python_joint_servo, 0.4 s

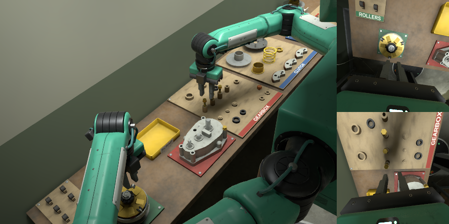R joints 80 35 -81 109 -96 96 -26, 533 -117 112, -1 0 -100, -99 -15 1, 29. L joints 94 76 -87 127 -85 95 51, 438 359 175, 0 0 -100, -1 -100 0, 19. Torso joints 613. Base. Camera -32 628 880, 54 -51 -67, -75 -66 -10
right.servo_j([1.404, 0.614, -1.420, 1.901, -1.676, 1.668, -0.445])
right.gripper.move(0.029)
left.servo_j([1.639, 1.324, -1.517, 2.212, -1.491, 1.650, 0.884])
left.gripper.move(0.019)
torso.move(0.613)
base.move(0.000, 0.000, 0.000)

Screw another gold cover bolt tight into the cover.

right.servo_j([1.387, 0.626, -1.448, 1.841, -1.710, 1.626, -0.884])
